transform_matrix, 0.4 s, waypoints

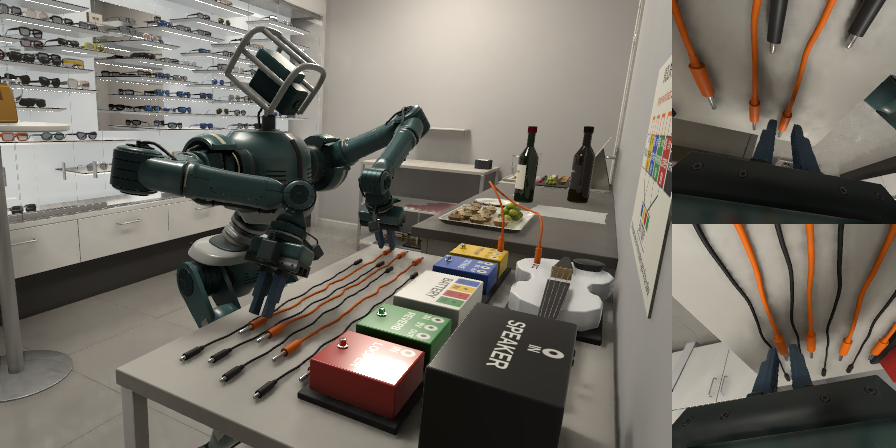R 467 -413 851, 8 -49 -87, 98 18 -1, 16. L 368 126 850, -8 48 -87, -98 -18 -1, 21. Base. Camera 1044 -934 1179, -61 76 -22, 77 64 4
right matrix: -0.156 0.984 0.081 0.467 0.853 0.175 -0.492 -0.413 -0.499 -0.008 -0.867 0.851; gripper: 0.016
left matrix: 0.160 -0.984 -0.084 0.368 -0.857 -0.180 0.482 0.126 -0.490 -0.005 -0.872 0.850; gripper: 0.021
base: 0.000 0.000 0.000

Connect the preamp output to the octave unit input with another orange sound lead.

right matrix: -0.156 0.984 0.082 0.468 0.852 0.176 -0.492 -0.414 -0.499 -0.007 -0.867 0.834
left matrix: 0.159 -0.984 -0.083 0.368 -0.856 -0.179 0.484 0.126 -0.491 -0.006 -0.871 0.833
